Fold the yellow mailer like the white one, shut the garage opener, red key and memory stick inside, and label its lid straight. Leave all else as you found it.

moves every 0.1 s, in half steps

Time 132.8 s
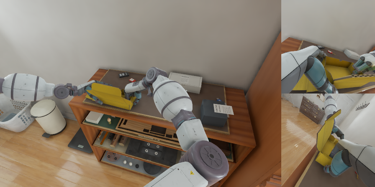C542 R475672420488599509406486530000t522543653i525569653m509556575e539629305 L432671436583551478470507405117t522509652i530365652m506379654e289597379

Lt501495501m500516499
R499550498 Li500501500m500513500
hold
hold
Li500502501
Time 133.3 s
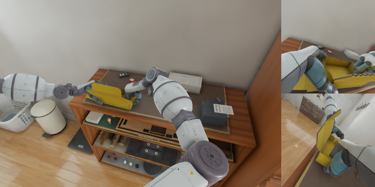C542 R475672420488599509406486530000t522543653i525570653m509556575e539629304 L432671436583551478470507405117t522510652i530366652m506379654e288598379

Li500504502
Li500503501
Li500501500
Li500498499m500511500
Lt501492501i501492496m500501500
L506506506496500501500i502494497m499502500
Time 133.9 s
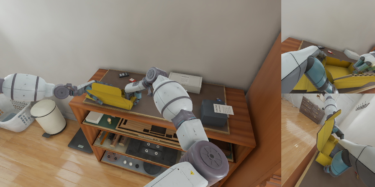C542 R475672420488599509406486530000t522543653i525570653m509556575e539629305 L432671436583551478470507405117t522509652i530364651m506378654e288597379

Lm499504500
Lt501494501i502495498m499508501
Lt502494501m499511501
Lt502493501i501495498
Li500495497
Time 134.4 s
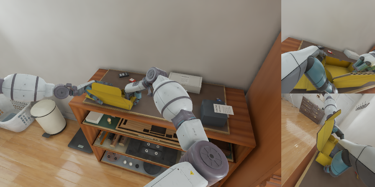C542 R475672420488599509406486530000t522543653i525570653m509556575e539629305 L432671435583551477470507405119t522507652i532359649m505377654e288598379

hold
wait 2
R500546500
R500536500
R500528500
R500522500
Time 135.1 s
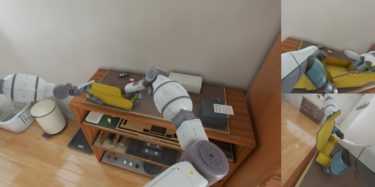C542 R475671420488599508406486530000t522543653i525570654m509556576e539629305 L432671436583551477470507405118t521506653i531359649m505376654e288599379

R500520500
R500518500
R500516500
hold
R500514500
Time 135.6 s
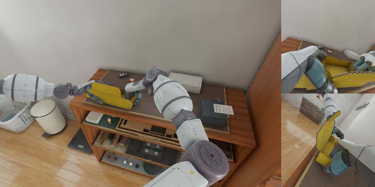C542 R475671420488599508406486531000t522543653i525570654m509555577e539629304 L432671436583551477469507405118t521506653i531359649m505376655e287600378

hold
Li499498499
Lm500508501
Lm500507500
Lm500506500
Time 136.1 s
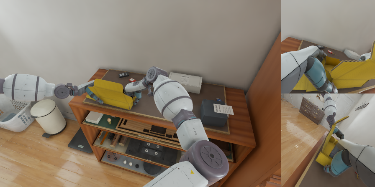C542 R475671420488599508406486531000t522543653i525570654m509555578e539629304 L432671436583551477470506405115t521505653i530359649m505378655e288599379

hold
R497514499498502501500t501509498i501495499 L505508503t501498500i500499499m500503500
R497514497496504501500t501511497i501492498m500500502 L504514501t500501500i501500500m500501500
R495514497496506501500 L506514500i500499499m500500501
R494514495496506499500t501512496i501492497m500500501 Lt500501500i500497498m500499500
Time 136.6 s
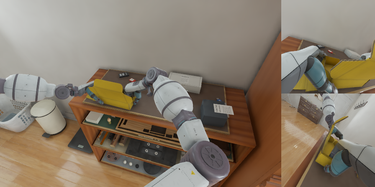C542 R475671419488599507407486534000t521543653i525568654m509556578e540629304 L432672436583551478470506405116t522507652i530362650m506377654e289598379

R494514495496504499500 Lt500501500i500496497
Rm500500501 Li500492496m499498500
Ri501493498 Lt500503501i500491495m498493501
Lt500511498i500491493m498488499
Lt500515495i500494494m498482496
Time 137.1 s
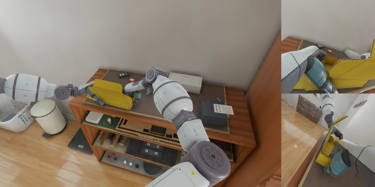C542 R475671419488599506407487535000t521543653i525568654m509556577e540629304 L433673436583551478470506405119t521514651i530355646m506371654e289597379

Lt500517492i500496494m498480492
R495518497 Li500495494m498480489
R497524497 Lt500508494i500493493m499484489
R497528497 Lt502508495i500490491m500490491
R497530497498500501500 Lt497509493i500491491m501496493
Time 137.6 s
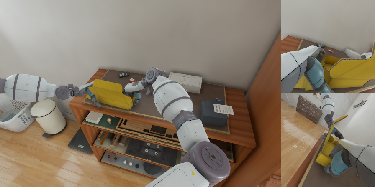C542 R475671419488599507407486535000t521543653i525568654m509557577e540629304 L433673436583551477470506405119t523532642i530345635m505346640e289598379

Lt499510490m501496494
Lt499510489m501494493
hold
hold
L481494512
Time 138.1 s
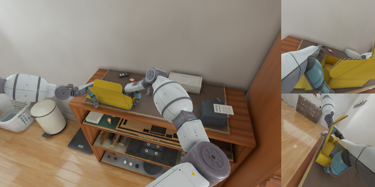C542 R475671419488599507408486535000t521543653i525568654m509557577e540629304 L433673436583551477470505405119t521543631i530341630m506340632e289598379

R497532497 L460486521
L449484524501502502500
L455484523503504501500e445588459
L457482524504506501500e456578461
R497532497 L463470522509512503500e468572466
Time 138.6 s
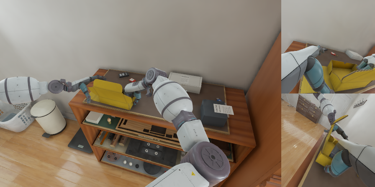C542 R475671419488599507407486535000t521543653i525568654m509557577e540630303 L421668441581553475466507406119t521543631i530341630m506340632e277614371

L461464523515520508500e478564471
L459460521518524509500e487546479
L459456521518524509500e492522488
L462460520517524507500e496508495
R497534497 L468466518515522508500e503500503
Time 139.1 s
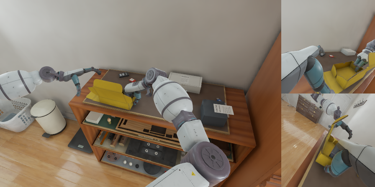C542 R475672419488599507407486535000t521543653i525568654m509557577e540629304 L410657445570564469447518417119t521543631i530341630m506340632e273624366

L481480514510514505500
L494492508
hold
hold
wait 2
L502504506
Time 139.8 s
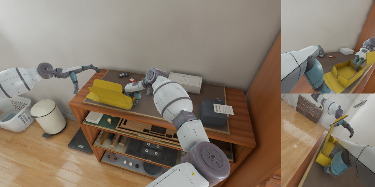C542 R475672419488599507407487535000t521543653i525568654m509557577e540629304 L408655446568566468443520420119t521543631i530341630m506340632e273624367

L502506508
hold
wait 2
Lt501501500i499501502m500501500
Lt501496505i497506508m500519507
Lt503488512i494516515m500565504
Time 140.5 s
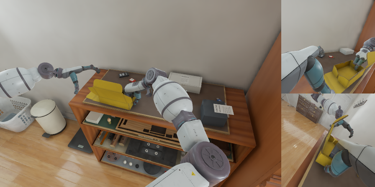C542 R475672419488599507407487535000t521543653i525568654m509557577e540629304 L408655447568566468443520420119t522542633i528343635m506351636e274624367

Lt501478517i493523518m501593478
Lt500476515i495523514m502578460
Lt502483510i497517508m502542459
Lt502490505m501514478
Lt501496502m501504491
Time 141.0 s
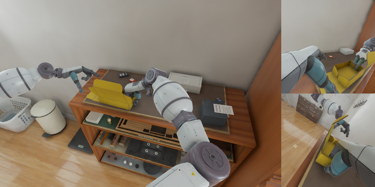C542 R475672419488599507407487535000t521543653i525568654m509557577e540629304 L408655447568566468443520420087t524515652i522370652m508445595e274624367

Lt497498501m500501497
hold
hold
hold
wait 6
L501504504510508497500t500494502i500505502
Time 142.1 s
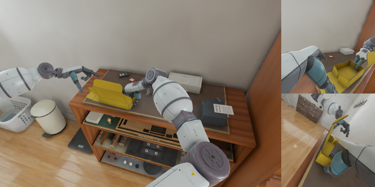C542 R475672419488599507407487535000t521543653i525568654m509557577e540629304 L408655447568566468443521421085t521514652i522371652m508445593e274624367

L501504504519518494500t500491501i500512502
L501508504525524492500t500488501i500514502
L503506501524524490500t500489500i500514500
L503506501524524490500t500490500i500511500
L503506501524524490500t500489500i500510500
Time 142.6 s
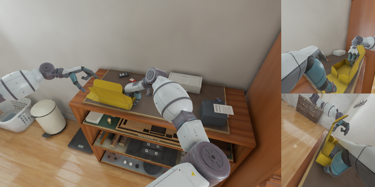C542 R475672419488599507407487535000t521543653i525568654m509557577e540629304 L408655447567568469431542441058t521497653i522391654m508445593e278634367

L501506502525524492500t500489500i500510500
L501506502525524492500t500488500i500511500e525526507
L500506500524524490500t500489500i500511500
L500508500524524490500t500490500i500511500
L498508501525524492500t500490500i500505500
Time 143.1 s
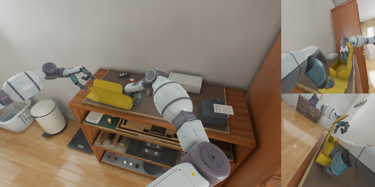C542 R475672419488599507407487535000t521543653i525568654m509557577e540630304 L408656446566569471425558469034t521480653i522407655m508446593e285642368

L498508501525524492500t500491500i500505500
L500508500525524492500t500501500e531510513
L500510500525526492500t500498499i501508499m500500498e534506514
L496508501525526492500t500499500i500502500m501500500
L496508499525524492500t500496500m500500501
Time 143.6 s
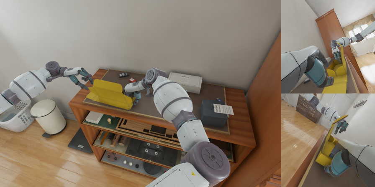C542 R475672419488599507407487535000t521543653i525568654m509557577e540629304 L407658445566570473427568500025t521475653i522413654m509446592e293645371

R497532497500500506500 L496508499525524492500t500498500i500501500m500500501
R499532496502500512500 L494508500523524493500t501494499i501507499m500500497
R501532497503498516500 L483514505517520495500t500501500i500500501m499500500
R503534497503498516500 L470518512513514494500t500500501i500498500m500500501
R501534497503500516500 L457522518e501496504
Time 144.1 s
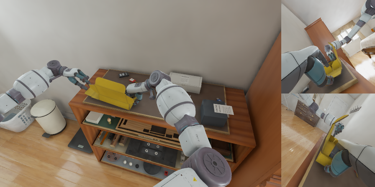C542 R476671419479597511409476534000t521544652i525569654m509557577e540633301 L402660446567570475434571524023t522473653i523413655m508446593e299647373

R499534498503500516500 L454522521501502497500e494494502
L469514516
L490508507
hold
hold
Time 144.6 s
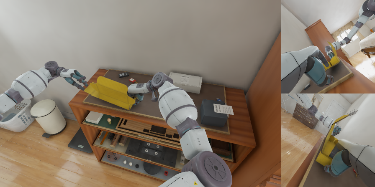C542 R476671419474596512410472534000t521545652i525569654m509557578e541635299 L396662448567570475435572524023t522473654i523412654m509446593e298646373

L526504496
L553502488
R492534500495500497500 L567506481
R490534501493500490500 L565512481e515512502
R489534504491500484500 L559516481e515510502
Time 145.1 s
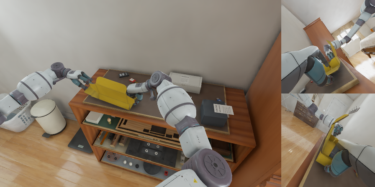C542 R476671419480597510409478535000t520545652i525569654m509557577e541634300 L410663443567570475434571524023t522473654i523412654m509446593e301649373

R489532504490500482500 L553518483e517512501
R488532502490498482500 L544520488t500499499e516514499
R490532501491498484500 L537524491e515514500
R494532500493500490500 L531522492e513512500
L529522493
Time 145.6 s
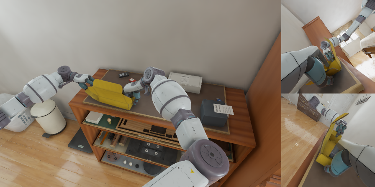C542 R475672419493600505407491536000t521544652i525568654m509556576e539628305 L420667439567570475435572524024t521474653i523412654m509446593e305652373

L520514496
Lt500498500
hold
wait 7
L505504503t500504500i499495500
L509504501t500509500i499491500
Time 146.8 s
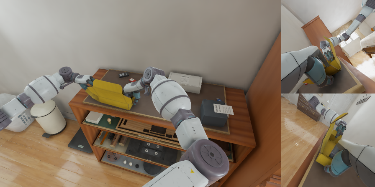C542 R475672419493600505407491536000t521544652i525568654m509556576e539628305 L421668438567570475435572524023t521472653i523412654m509446593e306653373

L515502500t500514500i499489500
L520502496t499518500i499489500
L527500494502500506500t500522500i500489500
L535502491504500511500t500524499i500489500
L541502489505500515500t500524498i500491500
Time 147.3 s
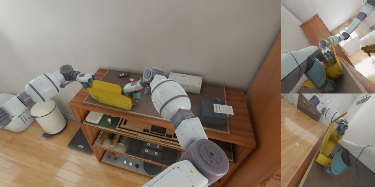C542 R474672419493600505407492536000t521544653i525568654m509556576e539628305 L425665437564573476431568526051t522491653i521394654m509446593e307651374

L543504489506500519500t500520498i500494500e507472517
R498532501 L543502489507500521500t502515498
L539500490506500519500t501508499
L533496492505500517500t502501500
L524492497505500517500t500496501
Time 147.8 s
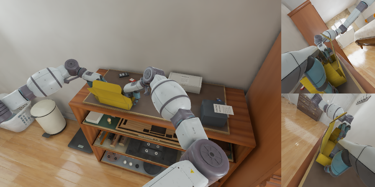C542 R475672419493600505407491536000t521544652i525568654m509556576e539628305 L434664434550584481421554529074t522511651i521388654m509446593e310642379

L515494500t499493502
Lt499491502
L501504504500500500500t499490501
Lt499489501
Lt499493501i500501500
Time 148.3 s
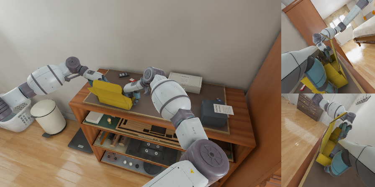C542 R474672419493600505407491536000t521544652i525568654m509556576e539628305 L435663433545588483418548531066t522504652i521388654m509446593e311640380

L484502509498500494500t499498501i500505500
L456500520494500487500i500508500e473510488
L428498531492500482500i500510500
L413494538491500480500i500511500
L417490535492500482500i500511500
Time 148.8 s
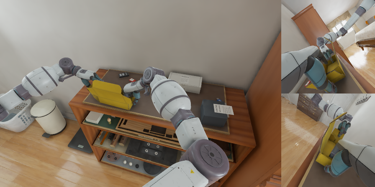C542 R474672419493600505407491536000t521544652i525568654m509556576e539628305 L423661438555581479424559528058t521501653i521399654m509446593e305643377

L425482534494500487500i500511500e474498489
L430480530496500493500i501511500e475486495
L434482529t500501500i501511500e478482496
L436496529t500495500i500503499m500500499e480486498
L439506527501500504500t501483501i502511498m500500497e485488500
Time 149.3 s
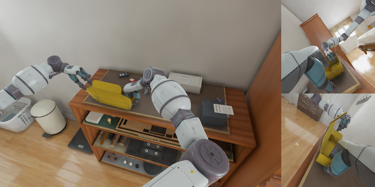C542 R474672419493600505407491536000t521544652i525568654m509556576e539628305 L404656445560576477428564526050t521501654i522415654m509446593e298641375

L446522523503500510500t500498500i500501501m499500500e487490500
L456534520504500511500t500500499i500501501m500500501e492492500
L471546513501502510500t500501499i500499501e499496503
L487550511502500508500t500494499i500501500
L498538507502500506500t500490500
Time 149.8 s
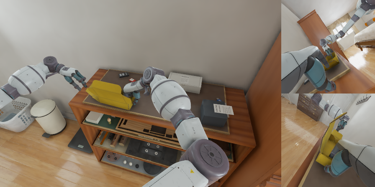C542 R474672419493600505407491536000t521544652i525568654m509556576e539628305 L394664449555581479424558528040t521492653i523417655m509446593e296640374

L501520504t500489500
Lt500488500
Lt500488500
Lt500488500
Lt500489500
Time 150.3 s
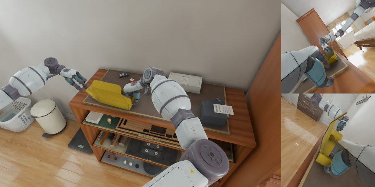C542 R474672419493600505407491536000t521544652i525568654m509556576e539628305 L394666449554582480423557529025t522477653i523417655m509446593e296641374

Lt500498499i500504499
Lt501490498i502514497m500500497
Lt500499500i499500500m499500500
Lt499498501i499496501m500500501
Lt499502501i499494501
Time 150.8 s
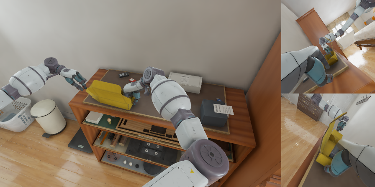C542 R474672419493600505407491536000t521544652i525568654m509556576e539628305 L394666449554582480423557529014t522468653i523421654m508446592e296641374

Lt500492498i501507498m500500498
Lt500498500i500499500m499500500
Lm500500501
Lm500500501
hold
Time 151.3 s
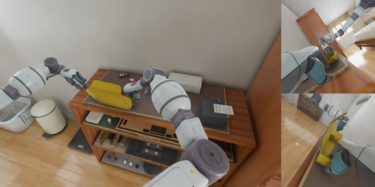C542 R474672419493600505407491536000t521544652i525568654m509556576e539628305 L394666449554582480423557529013t521466653i523419654m508446593e296641374

L503504503499500498500
L510506499494500487500
L520506496491500480500
L525502494493500483500
L528492495
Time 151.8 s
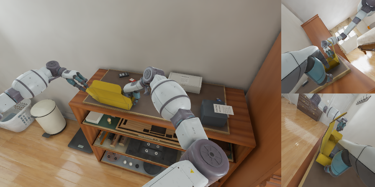C542 R474672419493600505407491536000t521544652i525568654m509556576e539628305 L398665447562575476430566526013t521466653i523419655m508446593e298645373

L534482494
L541474491499500498500e501490504
L552474486
L561480481i499499500
L571492478
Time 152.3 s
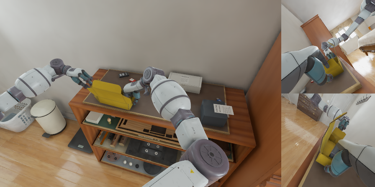C542 R474672419493600505407491536000t521544652i525568654m509556576e539628305 L411659442562574476430567526013t521466653i523419655m508446593e300644375

L573500479i499498500
L567512481e520510504
L561518481i499498501
L550524484
L543528489501500504500
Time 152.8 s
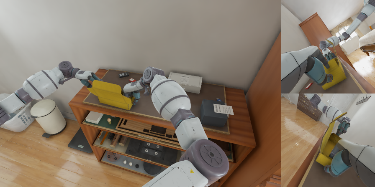C542 R474672419493600505407492536000t521544652i525568654m509556576e539628305 L426661437562574476430567526013t521466653i523419655m508446593e306647375

L531522492505500515500i499496501
L520512498511500528500
L513508500513500534500e496446520
L515510500513500536500i500499500
L515510500513500536500
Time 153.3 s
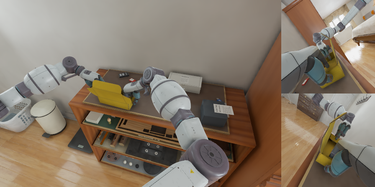C542 R474672419493600505407492536000t521544652i525568654m509556576e539628305 L429664435544588483417547531014t521466653i523417655m508446593e307639380

L515510500513500536500t500499500
L513512500513500536500
L513514500513500536500i500500499
L511516501514500538500e525452519
L511516501512500538500t501498500i500501500e529448520
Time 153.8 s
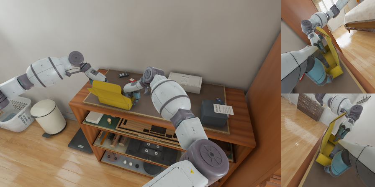C542 R474672419493600505407491536000t521544652i525568654m509556576e539628305 L430667435510599496407511535015t521467653i523417654m508446593e312627385

L511516501511500536500e536452520
L511518501513500536500t501494499i501504499m500500499
L509516501513500534500i501505499m500500496
L507514502512500530500t500492498i501506499
L505512503506500519500t500491498m500500496
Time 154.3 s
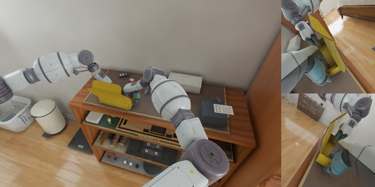C542 R474672419493600505407491536000t521544652i525568654m509556576e539628305 L431669435482598507408480534011t522465653i524422654m508446589e322616389

Lt500493499i500502500m500500496
Lt500495499i499500500m500500496
Lt500496499i499498500m500500496
Lt500493499i500501500m500500498
Lt501487497i501507498
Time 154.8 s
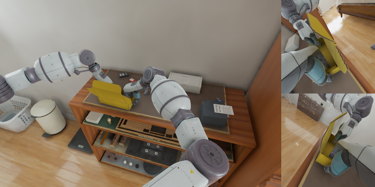C542 R474672419493600505407491536000t521544652i525568654m509556576e539628305 L431669435480598508408479534011t521465653i523421654m509445584e323616389

L501506504t501486497i501509498m500500501
L499508504t501484496i501510497
L497508505t501484496i501509498
L497510505497500497500t501483495i501510497
L495510506496500495500i502512497
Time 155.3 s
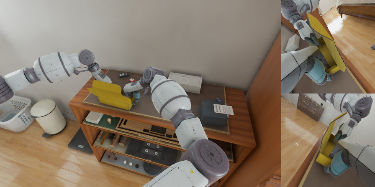C542 R474672419493600505407491536000t521544652i525568654m509556576e539628305 L430670435481598507408480534007t521462653i524423654m509446585e322616389

L494510506494500489500t502483495i502514496m500500499
L494508506492500482500t502483495
L494508506491500478500t502482495i503516495
L494508506491500478500e472522490
L495506506491500480500t502482495i503518494m500500499
